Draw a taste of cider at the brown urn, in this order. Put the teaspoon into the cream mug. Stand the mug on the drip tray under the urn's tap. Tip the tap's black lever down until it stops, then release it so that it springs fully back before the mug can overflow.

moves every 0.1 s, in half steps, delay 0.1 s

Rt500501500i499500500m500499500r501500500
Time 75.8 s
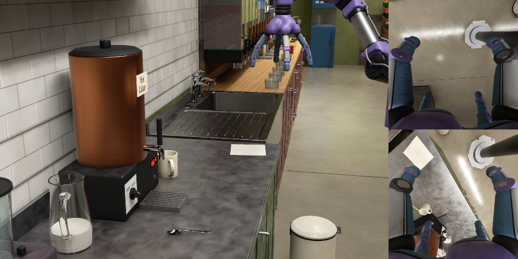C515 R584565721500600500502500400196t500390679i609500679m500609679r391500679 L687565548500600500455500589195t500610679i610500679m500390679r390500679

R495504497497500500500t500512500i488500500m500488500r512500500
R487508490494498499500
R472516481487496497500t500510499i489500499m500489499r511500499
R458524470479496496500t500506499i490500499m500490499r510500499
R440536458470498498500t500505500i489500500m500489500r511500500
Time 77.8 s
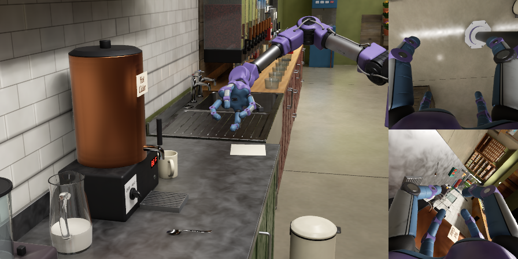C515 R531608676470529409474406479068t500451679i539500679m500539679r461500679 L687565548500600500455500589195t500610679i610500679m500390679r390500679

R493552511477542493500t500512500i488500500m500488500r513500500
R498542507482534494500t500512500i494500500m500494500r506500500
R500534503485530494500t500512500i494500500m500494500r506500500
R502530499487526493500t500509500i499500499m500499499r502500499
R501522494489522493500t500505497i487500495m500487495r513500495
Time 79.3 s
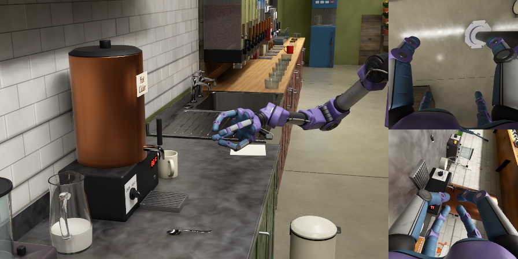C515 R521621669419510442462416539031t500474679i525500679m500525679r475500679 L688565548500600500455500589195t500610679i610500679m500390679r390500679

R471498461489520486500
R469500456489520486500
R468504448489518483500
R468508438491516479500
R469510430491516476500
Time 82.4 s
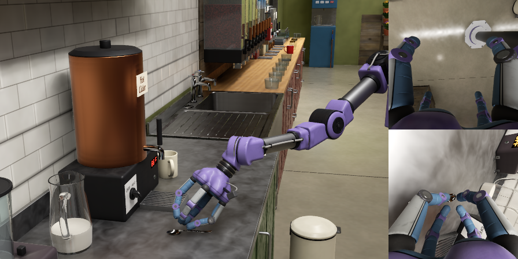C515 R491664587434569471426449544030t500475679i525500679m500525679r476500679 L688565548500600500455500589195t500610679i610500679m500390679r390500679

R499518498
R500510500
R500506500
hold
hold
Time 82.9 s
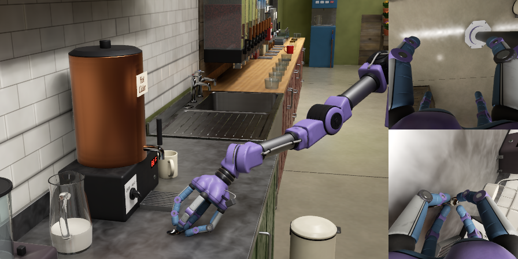C515 R491668587434569470426449544029t500476678i525500679m500525679r476500679 L688565548500600500455500589195t500610679i610500679m500390679r390500679

R501504502t500504501i495500500m500495500r505500500
hold
R504506502t500504500i495500500m500495500r505500500
R504506502t500505500i495500500m500495500r505500500
R504506502t500505500i495500500m500495500r505500500
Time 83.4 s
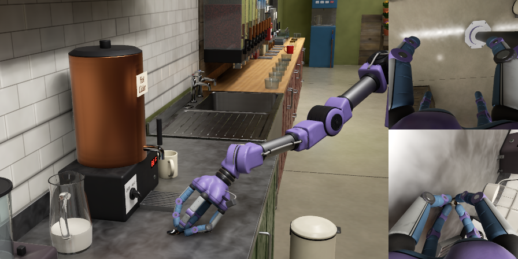C515 R492668587434569470426449544017t500483678i519500679m500519679r482501679 L688565548500600500455500589195t500610679i610500679m500390679r390500679

Ri495500500m500495500r505499500
Rt500499500i494500500m500494500r500499500
R501502502i494500500m500494500
Ri494500499m500494499
Ri494500499m500493499
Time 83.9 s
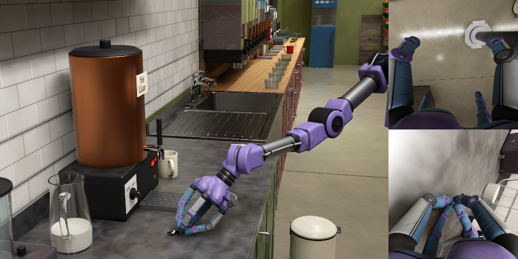C515 R492669587434569470426449544008t500485678i512500680m500512680r484501679 L688565548500600500455500589195t500610679i610500679m500390679r390500679

Rt500500501i497500498m500497498r502499499
Rt500503499i493501496m501493496r506499497
Rt500504498i492501495m501492495r508499496
R500498500i491501495m501492495r508499496
R501492502i493501496m501493496r506499497
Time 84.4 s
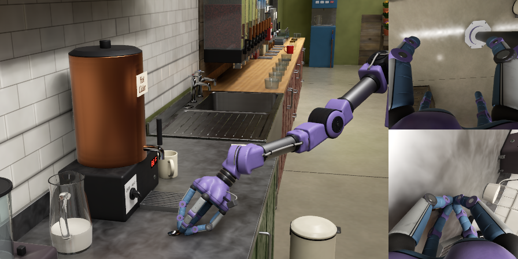C515 R492669587434569470426449544004t500486678i510499679m499510679r485501678 L688565548500600500455500589195t500610679i610500679m500390679r390500679

R506480501t500502499i494501497m501495497r505499498
R507468502i495501498r504499499
R510458502
R512456506
R511462504
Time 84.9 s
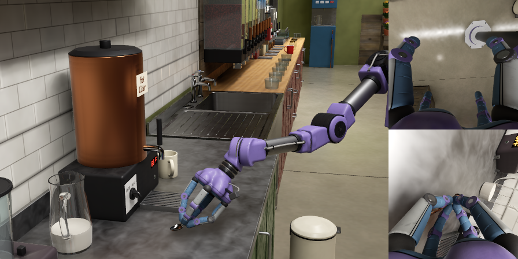C515 R495660588434569470426449544005t500485678i510499679m499510679r485501679 L687565548500600500455500589195t500610679i610500679m500390679r390500679

R505474503
R501488502
hold
R500500500
hold
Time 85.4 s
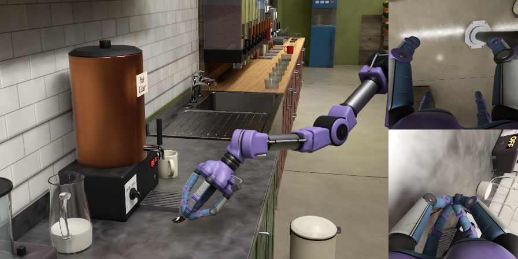C515 R495657589434569470426449544005t500485678i510499679m499510679r485501679 L688565548500600500455500589195t500610679i610500679m500390679r390500679

hold
R501498507506496501500
R500494516508492501500
R500488528515484503500
R501482543524476504500
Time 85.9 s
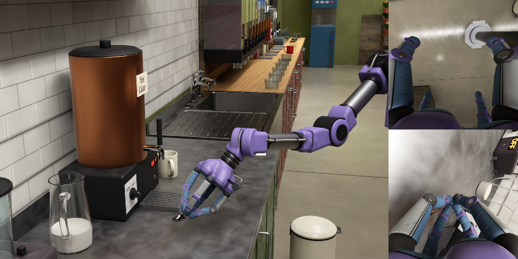C515 R495655592435570471424445536005t500485678i510499679m499510679r485501679 L687565548500600500455500589195t500610679i610500679m500390679r390500679

R503476554531470506500
R502474563535464508500
R501472568536462507500i494501497m501494497r505500497
R503472570538460505500t500503498i493501496r506500496
R501470571538458505500t500504498m501493496r507500496
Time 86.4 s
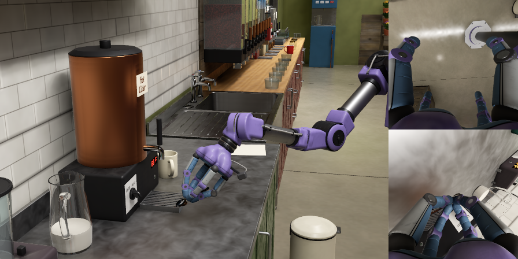C515 R496649609440575473424436491005t500485678i510499679m499510679r485501679 L687565548500600500455500589195t500610679i610500679m500390679r390500679

R501472571536458507500i492501495m501492496r507499496
R501472571536458507500
R503472570537458504500
R503470570534456504500
R501470571534456504500
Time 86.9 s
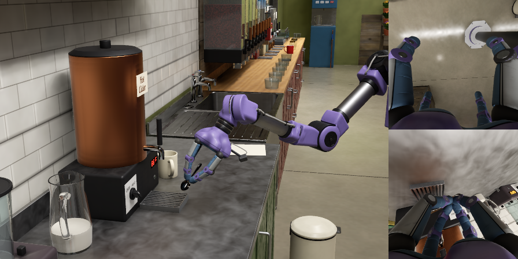C515 R498641628445580476441443443004t500486678i510498679m499509679r485501678 L688565548500600500455500589195t500610679i610500679m500390679r390500679

R500472572534456504500
R497474572534456504500
R491478574532456505500
R485482574531454503500
R478486574530454502500
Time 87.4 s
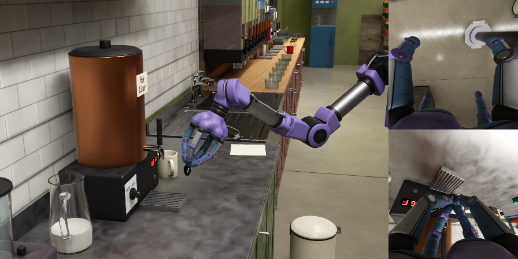C515 R496635648451585480476464410004t500486678i510498679m499509679r485501678 L688565548500600500455500589195t500610679i610500679m500390679r390500679

R472492577530454502500
R469496579530454502500
R467496580530454502500
R466496579527452501500
R466496579527452501500
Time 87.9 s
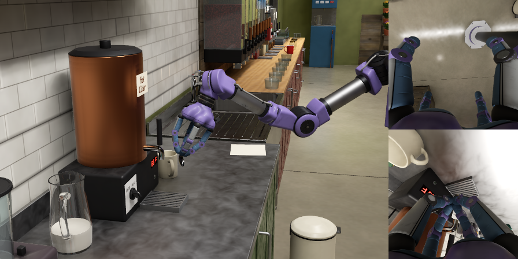C515 R488634669458589483519490402004t500486678i510498679m499509679r485501678 L688565548500600500455500589195t500610679i610500679m500390679r390500679

R466496579527452501500
R468496578525452503500
R468494578524450501500
R467496580524450501500
R468496578524450501500
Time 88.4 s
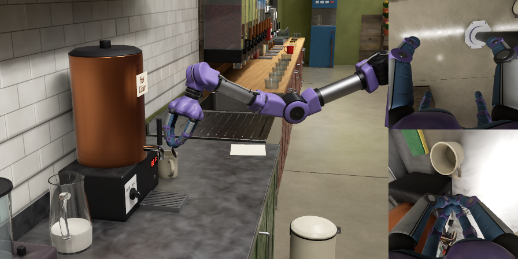C515 R479633691464592486561512422004t500486678i510498679m499509679r485501678 L687565548500600500455500589195t500610679i610500679m500390679r390500679

R468496575521452501500
R472496567518458501500
R477496554517466502500
R485498538511476501500
R490498523508484501500
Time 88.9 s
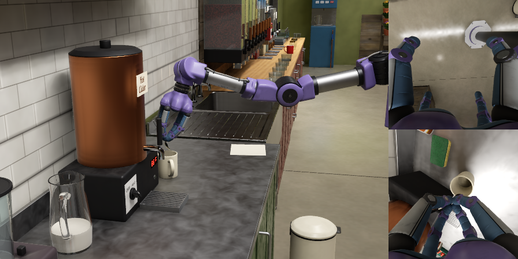C515 R473632707469595489584522451004t500486678i510498679m499509679r485501678 L688565548500600500455500589195t500610679i610500679m500390679r390500679

R495500509
Rt500503499i493502497m501494497r506500497
Rt500502499i495502497m501496497r504500498
hold
Rr504499498
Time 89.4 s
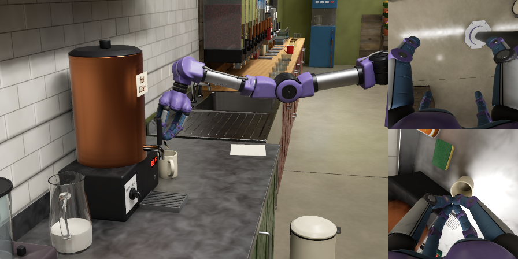C515 R472632709469595490586523454005t500485678i510499679m499510679r485501679 L687565548500600500455500589195t500610679i610500679m500390679r390500679

R500508500m501495498
R498518501
R498534501
R499546498r505499498
R499552498
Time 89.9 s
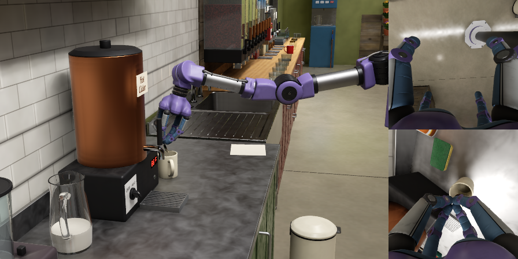C515 R472639709469595490586523454005t500486678i510499679m499510679r485501679 L688565548500600500455500589195t500610679i610500679m500390679r390500679

R500548500500498500500
R500536500
R500526500
R500518500
R500510500
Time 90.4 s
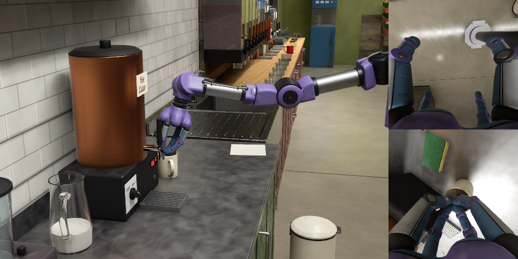C515 R472648709469595490586523455005t500485678i510499679m499510679r485501679 L687565548500600500455500589195t500610679i610500679m500390679r390500679

R500504500
hold
hold
hold
Rt500501500i497501499m501497499r503500499
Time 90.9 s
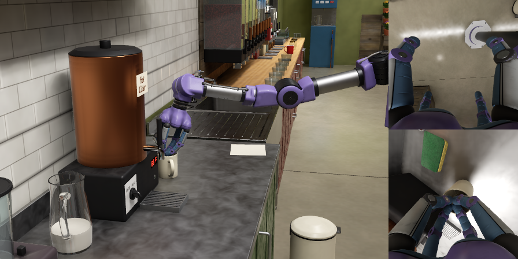C515 R472649709469595490586523455005t500485678i510499679m499510679r485501679 L688565548500600500455500589195t500610679i610500679m500390679r390500679

Rt500499500i499500500m500499500r501500500
Rt500498500i502500500m500502500r498500500
Rt500497499i503500499m500503499r497500499
Rr499500499
Rt500499500i505501500m500506500
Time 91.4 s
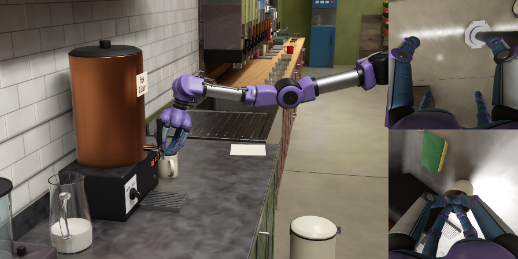C515 R472649709469595490586523455011t500482678i513499678m499512679r483501679 L688565548500600500455500589195t500610679i610500679m500390679r390500679

Rt500501501r500499500
Rm501504500
hold
hold
R500488500t500488500i512501500m500512500r488500500
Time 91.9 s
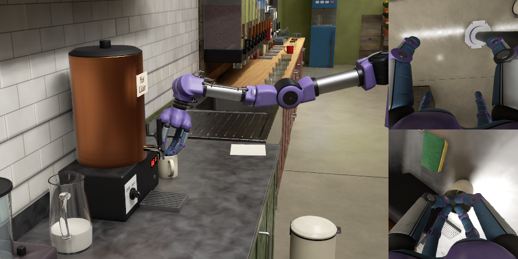C515 R472649709469595490586523455015t500483679i517499679m500517679r483500679 L688565548500600500455500589195t500610679i610500679m500390679r390500679

R500476500t500479500i524501500m500524500r476500500
R500462500500500503500t500467500i534500500m500534500r466500500
R501458502498500507500t500467500i538500500m500538500r462500500
R503466503496500514500t500467500i534500500m500534500r466500500
R505476503492500519500t500478500
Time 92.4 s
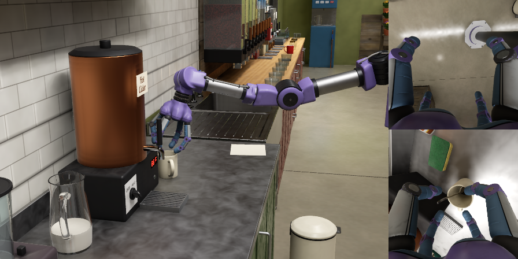C515 R472640709464593488585527454102t500440679i561500679m500561679r439500679 L688565548500600500455500589195t500610679i610500679m500390679r390500679

R508482504490500526500
R508484504488500530500
R511486504488500533500i502500500
R510486502488500533500
R507488502489498527500
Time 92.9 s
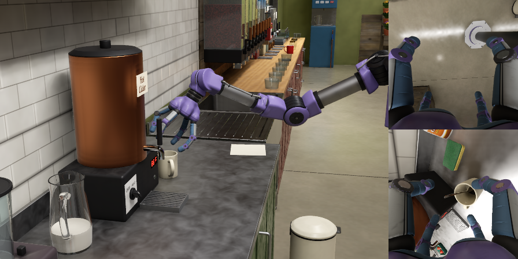C515 R473634709440578481574545450124t500428679i572500679m500571678r428500678 L688565548500600500455500589195t500610679i610500679m500390679r390500679

R504492502492498519500
R504496502496500511500
hold
R500500500
hold
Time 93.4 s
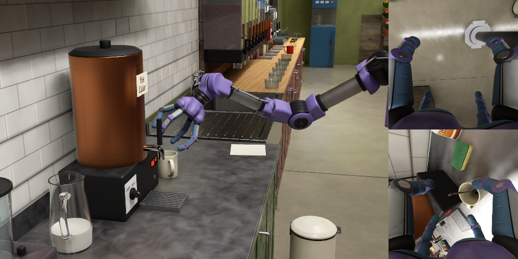C515 R474633709433571478570550449124t500428679i572500679m500571678r428500678 L687565548500600500455500589195t500610679i610500679m500390679r390500679

hold
R500506500
R500516500
R500532500
R500548500
R500560500
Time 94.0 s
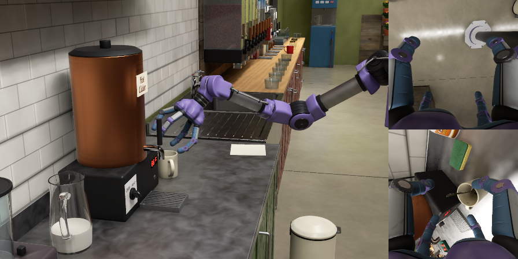C515 R474638709433571478570550449124t500428679i572500679m500571678r428500678 L688565548500600500455500589195t500610679i610500679m500390679r390500679

R501566502
R501562502
R500560500
R500548500
R502538499
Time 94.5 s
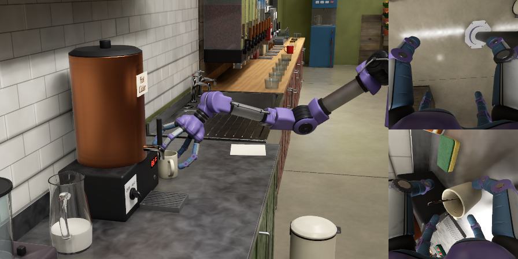C515 R474654709433571478570550449124t500428679i572500679m500571678r428500678 L687565548500600500455500589195t500610679i610500679m500390679r390500679

R501526502
R500514500
R500506500
hold
hold
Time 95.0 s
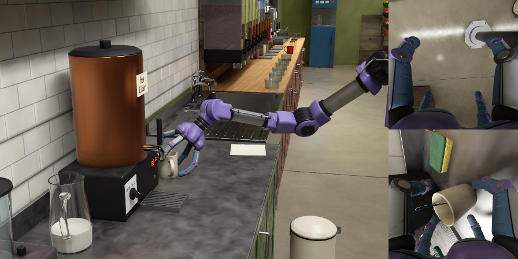C515 R474659709433571478570550449124t500428679i572500679m500571678r428500678 L688565548500600500455500589195t500610679i610500679m500390679r390500679

Rt500502500i498500500m500497501r502500501
Rt500505500i495500500m500495501r505500501
Rm500495500r505500500
Rt500505500i495500500m500495500r505500500
Rt500505500i495500500m500495500r505500500
Rt500505500i495500500m500495500r505500500
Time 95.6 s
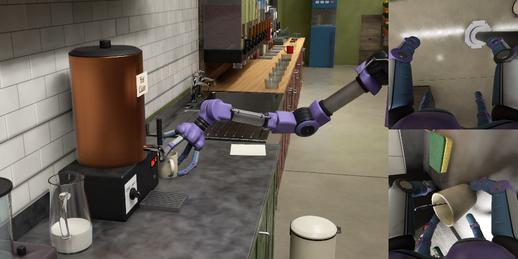C515 R474659709433571478570550449112t500434679i567500679m500566679r434500679 L688565548500600500455500589195t500610679i610500679m500390679r390500679

Rt500505500i495500500m500495500r505500500
Rt500505500i495500500m500495500r505500500
Rt500506500i495500500m500495500r505500500
Rt500506500i495500500m500495500r505500500
Rt500506500i495500500m500495500r506500500
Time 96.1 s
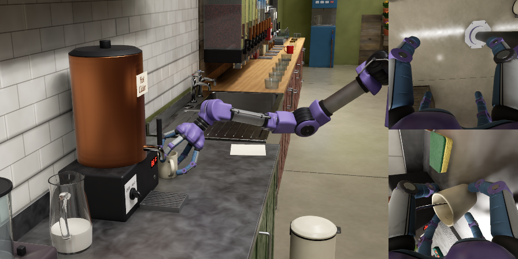C515 R474659709433571478570550449097t500442679i559500679m500558679r441500679 L688565548500600500455500589195t500610679i610500679m500390679r390500679

Rt500500499i495500500m500494500r506500500
Ri495500500m500494500r506500500
Ri495500500m500494500r506500500
Rt500502500i498500499m500498499r503500499
Rt500508499i490501497m500490497r511500497
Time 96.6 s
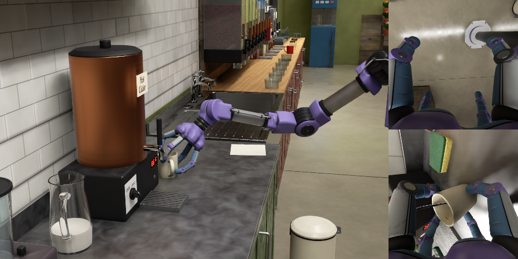C515 R474659709433571478570550449091t500442678i554499679m500552679r447500680 L688565548500600500455500589195t500610679i610500679m500390679r390500679

Rt500514497i482501494m500482494r518500494
Rt500515496i478501493m500479493r522500492
Rm501479493
R500494500
R500486500r520499494
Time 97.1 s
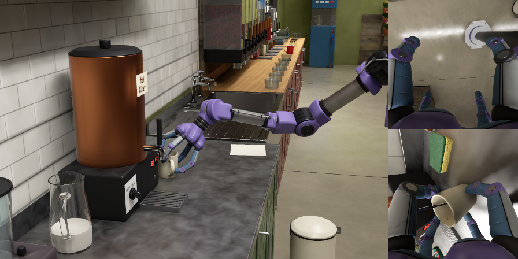C515 R474659709433571478570550449084t500447678i552499678m500551678r449501678 L687565548500600500455500589195t500610679i610500679m500390679r390500679

R500468500r520498494
R500454500
R500454500
R500466500
R500482500i479503494
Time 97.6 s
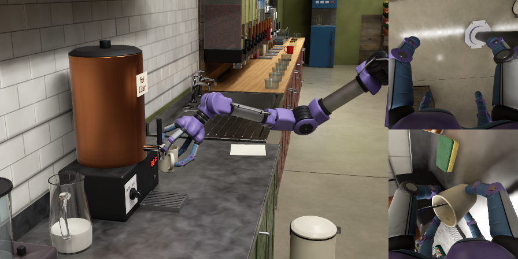C515 R474651709433571478570550449083t500448677i552499678m500551678r450502678 L687565548500600500455500589195t500610679i610500679m500390679r390500679

R500494500498498501500
R500498500
hold
R502498499
R507498492500504500500
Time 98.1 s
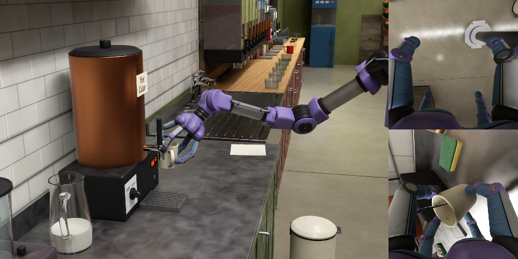C515 R474649709433571477570550449083t500448677i552500678m500551678r450502678 L687565548500600500455500589195t500610679i610500679m500390679r390500679

R516498482502508499500
R531500459500514497500
R546500439500520497500i479504493m500479493r520497494
R556500429500524497500
R561500422502526499500
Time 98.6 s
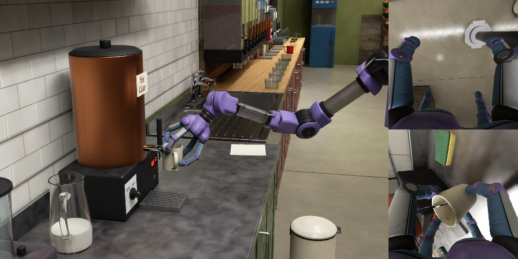C515 R482649700432572486564549441083t500448677i552500678m500551678r449502678 L687565548500600500455500589195t500610679i610500679m500390679r390500679

R562500421502528499500
R563500418502528499500
R563500418501528502500
R563500418501528502500
R559500421500528503500
